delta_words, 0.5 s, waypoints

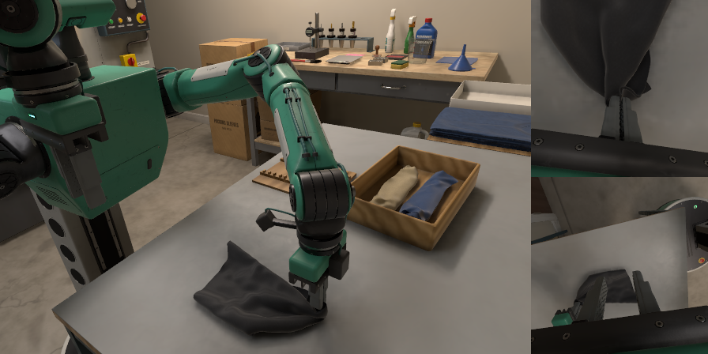R -240 209 373, 0 100 0, -79 0 62, 34. L 61 471 420, 0 100 -1, 57 1 82, 2. Base. Camera 514, -3 48 88, 100 6 0

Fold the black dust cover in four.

R right 0 tipaway 0 L right 6 down 10 near 5 tipaway 0 close 2 B500499500
